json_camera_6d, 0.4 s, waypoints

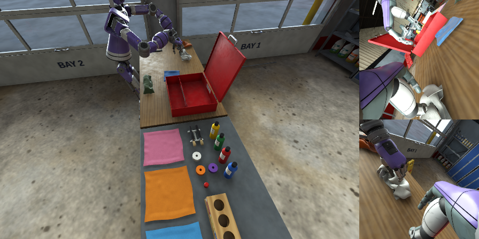R -24 -689 1521, 2 65 76, 83 -44 36, 28, tips 15 17 124, 15 76 126, 6 44 74, -10 40 66. L 26 -774 1692, 46 67 58, -25 -53 81, 14, tips 15 -26 124, 15 -67 125, 6 -44 74, -10 -40 66. Base. Camera 1734, -2 -64 -76
{"right": {"position": [-0.024, -0.689, 1.521], "rotation": [-0.562, -0.622, 0.545, 0.827, -0.436, 0.356], "gripper": 0.028, "thumb": [0.015, 0.017, 0.124], "index": [0.015, 0.076, 0.126], "middle": [0.006, 0.044, 0.074], "ring": [-0.010, 0.040, 0.066]}, "left": {"position": [0.026, -0.774, 1.692], "rotation": [-0.848, 0.524, 0.077, -0.254, -0.530, 0.809], "gripper": 0.014, "thumb": [0.015, -0.026, 0.124], "index": [0.015, -0.067, 0.125], "middle": [0.006, -0.044, 0.074], "ring": [-0.010, -0.040, 0.066]}, "base": [0.000, 0.000, 0.000]}

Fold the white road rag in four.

{"right": {"position": [-0.023, -0.684, 1.520], "rotation": [-0.585, -0.610, 0.535, 0.811, -0.453, 0.370], "gripper": 0.027, "thumb": [0.015, 0.017, 0.124], "index": [0.015, 0.076, 0.126], "middle": [0.006, 0.044, 0.074], "ring": [-0.010, 0.040, 0.066]}, "left": {"position": [0.040, -0.738, 1.701], "rotation": [-0.858, 0.494, 0.142, -0.166, -0.527, 0.834], "gripper": 0.014, "thumb": [0.015, -0.026, 0.124], "index": [0.015, -0.068, 0.125], "middle": [0.006, -0.043, 0.075], "ring": [-0.010, -0.041, 0.067]}, "base": [0.000, 0.000, 0.000]}
